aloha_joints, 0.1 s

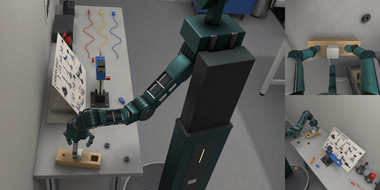R joints -104 42 70 -37 -93 -120, 12 534 99, 0 -1 -100, -81 -59 0, 74, tips 0 -45 152, 40 23 152, -39 23 153. Torso joints 666. Base. Camera -960 754 1360, 66 -33 -68, -35 -93 12
[-1.820, 0.726, 1.215, -0.642, -1.629, -2.099, 0.50, 0.000, -0.045, 0.152, 0.040, 0.023, 0.152, -0.039, 0.023, 0.153, 0.666, 0.000, 0.000, 0.000]

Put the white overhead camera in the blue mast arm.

[-1.819, 0.699, 1.191, -0.637, -1.577, -2.060, 0.45, 0.000, -0.040, 0.152, 0.036, 0.020, 0.153, -0.034, 0.020, 0.153, 0.666, 0.000, 0.000, 0.000]
